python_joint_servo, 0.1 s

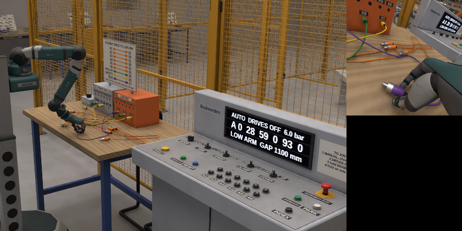R joints 27 81 131 -77 31, 371 -125 866, 32 19 -93, 62 -78 6, 12, tips 15 27 125, 16 64 126, 6 44 74. Torso joints 867. Base. Camera -905 -2778 1824, 58 76 -28, 80 -60 2
arm.servo_j([0.473, 1.409, 2.290, -1.340, 0.541])
arm.gripper.move(0.012)
arm.move_thumb(0.015, 0.027, 0.125)
arm.move_index(0.016, 0.064, 0.126)
arm.move_middle(0.006, 0.044, 0.074)
torso.move(0.867)
base.move(0.000, 0.000, 0.000)

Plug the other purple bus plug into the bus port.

arm.servo_j([0.474, 1.415, 2.281, -1.341, 0.538])
arm.gripper.move(0.000)
arm.move_thumb(0.015, 0.033, 0.125)
arm.move_index(0.016, 0.058, 0.126)
